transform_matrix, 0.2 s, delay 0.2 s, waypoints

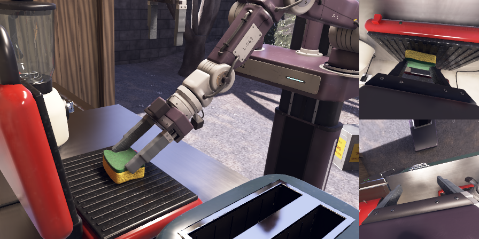R 433 -184 286, 0 0 -100, 0 100 0, 110. L 707 56 90, 78 -15 -61, 19 98 0, 69. Camera 1029 579 428, -61 -69 -38, -76 64 7
right matrix: -1.000 -0.001 -0.002 0.433 -0.001 1.000 0.002 -0.184 0.002 0.002 -1.000 0.286; gripper: 0.110
left matrix: -0.602 0.189 0.776 0.707 0.119 0.982 -0.147 0.056 -0.790 0.004 -0.614 0.090; gripper: 0.069

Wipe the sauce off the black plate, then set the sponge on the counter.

right matrix: -1.000 -0.001 -0.001 0.434 -0.001 1.000 0.000 -0.179 0.001 0.000 -1.000 0.287
left matrix: -0.610 0.120 0.783 0.723 0.070 0.993 -0.097 0.069 -0.789 -0.004 -0.614 0.085; gripper: 0.067
